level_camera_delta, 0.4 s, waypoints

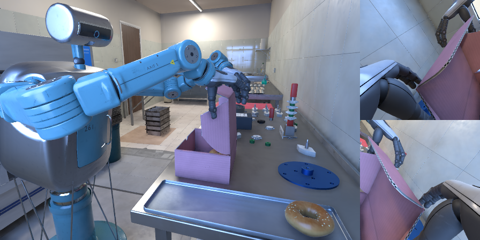R 139 125 619, 26 92 29, 86 -35 36, 85, tips 14 -3 125, 21 95 125, 4 99 125. L 219 125 846, 3 92 -38, -46 35 81, 87, tips 14 5 125, 21 -97 125, 4 -97 125. Base. Camera 380, 0 26 97, 100 2 0

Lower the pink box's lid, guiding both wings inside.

R472512538494500485499t502500500i500502500m500497500 L456511487494500485496t501496502i500504501m500502501 B500500500
